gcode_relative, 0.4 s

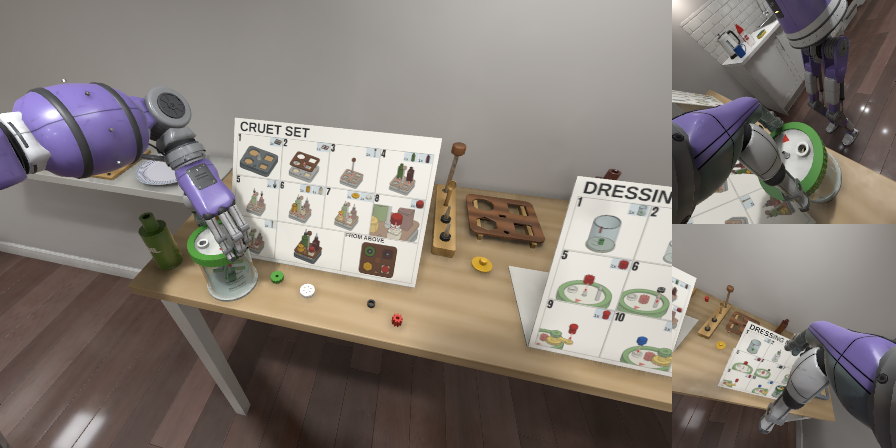R 415 -222 1326, 0 0 -100, 100 0 0, 96, tips 15 -12 123, 21 106 124, 4 106 125, -13 107 122. L 348 419 1032, -1 0 -100, 28 96 0, 96, tips 16 14 122, 21 -104 125, 4 -103 126, -13 -97 122. Base. Head 28 42. Camera 98 39 1424, 66 35 -67, 47 -88 0

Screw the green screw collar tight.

T2 G91 G1 X0.7 Y0.4 Z1.9 A0.3 B-0.3 C0.8 S96.0
T2 M100 (thumb) 0.5 17.9 -4.1
T2 M100 (index) 0.6 -9.9 -3.0
T2 M100 (middle) -0.5 -6.6 -0.8
T2 M100 (ring) -0.1 -4.2 -0.1
